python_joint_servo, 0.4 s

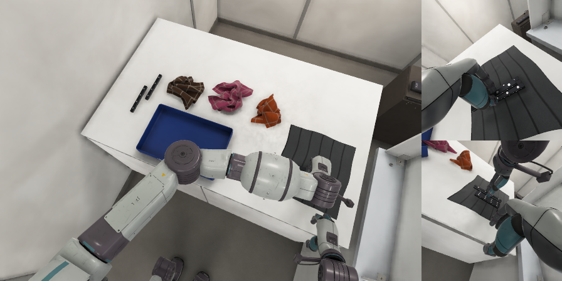R joints 29 37 16 135 40 -98 16, 552 -388 894, 0 0 -100, 100 0 0, 56, tips 21 20 154, 30 96 155, 6 97 154. L joints 107 -7 -88 73 41 -87 85, 765 -321 874, -1 1 -100, -100 -9 1, 9, tips 21 -40 154, 30 -69 155, 6 -69 155. Torso joints 405. Base. Camera 404 -83 1847, 30 20 -93, 45 -89 -4
right.servo_j([0.514, 0.649, 0.282, 2.360, 0.692, -1.703, 0.281])
right.gripper.move(0.056)
right.move_thumb(0.021, 0.020, 0.154)
right.move_index(0.030, 0.096, 0.155)
right.move_middle(0.006, 0.097, 0.154)
left.servo_j([1.873, -0.126, -1.532, 1.269, 0.716, -1.527, 1.486])
left.gripper.move(0.009)
left.move_thumb(0.021, -0.040, 0.154)
left.move_index(0.030, -0.069, 0.155)
left.move_middle(0.006, -0.069, 0.155)
torso.move(0.405)
base.move(0.000, 0.000, 0.000)

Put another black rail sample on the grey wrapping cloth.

right.servo_j([0.514, 0.649, 0.286, 2.361, 0.695, -1.703, 0.281])
right.move_index(0.029, 0.096, 0.155)
left.servo_j([1.849, -0.158, -1.554, 1.221, 0.689, -1.481, 1.488])
left.gripper.move(0.000)
left.move_thumb(0.024, -0.067, 0.144)
left.move_index(0.029, -0.054, 0.149)
left.move_middle(0.006, -0.059, 0.151)
